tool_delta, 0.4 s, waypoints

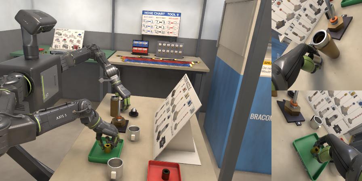R -89 541 769, 0 100 0, 91 0 42, 19, tips 16 32 124, 24 65 125, 6 66 125, -10 40 61, -21 39 55. L -51 548 1171, 0 100 0, -81 0 58, 22, tips 15 -27 124, 23 -65 125, 6 -63 125, -10 -43 56, -22 -42 51. Base. Camera 572, 2 35 94, 100 -6 0

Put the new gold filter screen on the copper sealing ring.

R501499446499500499485t500521492i498488496m499488495r500501496l500501497 L500500499500500500485t501485496i498510497m500504499r500500500l500500500 B500500500
